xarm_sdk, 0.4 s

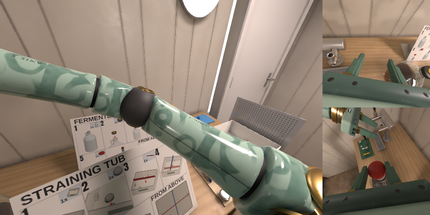R 509 240 395, 26 68 -68, 93 -37 -1, 43. L 592 418 340, 65 -39 -65, -51 -86 0, 60. Base. Head -38 28. Camera 189 -56 525, 70 -54 -47, -62 -79 0
right.set_servo_cartesian([509.1, 240.4, 394.6, -178.9, -47.0, 67.8])
right.set_gripper_position(335)
left.set_servo_cartesian([592.5, 418.0, 339.8, 179.8, -49.6, -30.5])
left.set_gripper_position(460)
base.move(0.0, 0.0, 0.0)
head.move(-38.0, 27.9)

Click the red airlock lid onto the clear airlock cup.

right.set_servo_cartesian([509.0, 240.1, 382.3, -178.9, -46.9, 67.7])
right.set_gripper_position(246)
